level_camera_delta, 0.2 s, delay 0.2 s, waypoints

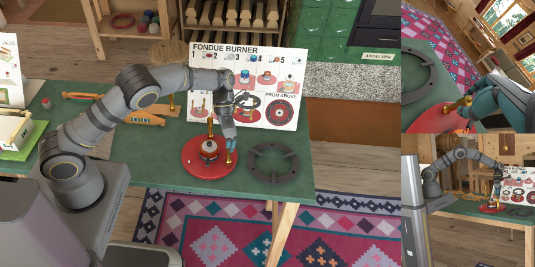R 71 826 693, 0 100 0, 10 0 -100, 12, tips 12 22 104, 13 56 105, 5 37 55. Base. Camera 936, -2 74 67, 100 3 0

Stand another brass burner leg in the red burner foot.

R499500500499379501499t500499500i500500500m500500501 B501500500
